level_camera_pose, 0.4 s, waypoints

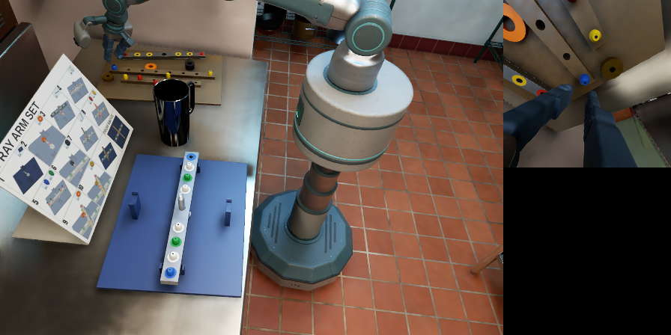R -437 813 1167, -32 94 12, -74 -17 -66, 25. Base. Camera 1777, 7 76 64, 100 -10 0
R391703542468594512426483434025 B500500500

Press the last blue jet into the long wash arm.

R391703541
